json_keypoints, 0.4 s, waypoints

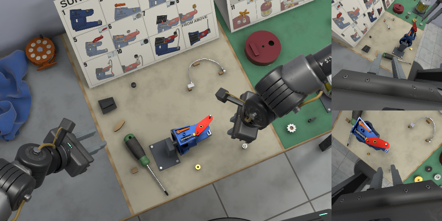R 425 -88 160, 13 19 -97, 82 -58 0, 24. L 504 248 213, 24 -66 -71, -94 -34 0, 30. Base. Camera 152 192 1372, 29 -10 -95, -36 -93 -1
{"right": {"points": [409.5, -110.6, 276.7, 407.5, -75.0, 160.0, 443.2, -100.2, 159.9]}, "left": {"points": [474.3, 327.1, 298.0, 480.2, 239.1, 212.8, 527.1, 256.2, 213.1]}, "base": [0.0, 0.0, 0.000]}

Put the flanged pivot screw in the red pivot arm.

{"right": {"points": [401.4, -125.0, 240.7, 381.1, -111.6, 121.2, 424.6, -116.5, 121.3]}}
